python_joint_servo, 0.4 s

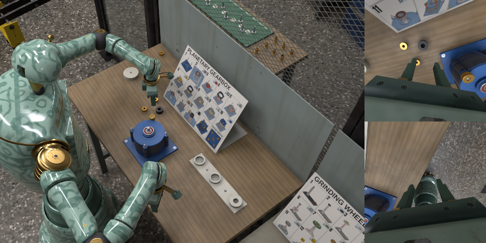R joints 71 76 -68 126 120 -111 -66, 369 -342 173, 1 1 -100, -50 -87 -1, 55. L joints 75 40 -77 100 110 -111 -100, 479 195 112, -1 0 -100, -23 -97 0, 43. Torso joints 351. Base. Camera 281 -987 1511, 16 58 -80, 96 -28 0
right.servo_j([1.242, 1.333, -1.190, 2.198, 2.088, -1.931, -1.148])
right.gripper.move(0.055)
left.servo_j([1.305, 0.702, -1.351, 1.737, 1.922, -1.945, -1.738])
left.gripper.move(0.043)
torso.move(0.351)
base.move(0.000, 0.000, 0.000)

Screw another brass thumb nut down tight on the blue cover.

right.servo_j([1.243, 1.333, -1.190, 2.198, 2.088, -1.932, -1.147])
left.servo_j([1.254, 0.773, -1.371, 1.635, 1.831, -1.805, -1.308])
